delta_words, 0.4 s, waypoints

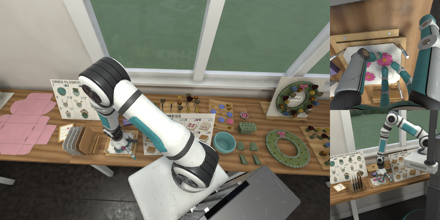R -264 901 345, 0 100 1, -88 0 -47, 32, tips 0 -24 146, 103 -34 136, 14 19 146, -14 19 147, -103 -34 137. Base. Camera 942, 0 82 58, 100 0 0

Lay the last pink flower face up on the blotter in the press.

R up 20 tipaway 0 open 10t500495500i509497493m503504500r497504500l491497493 B500500500
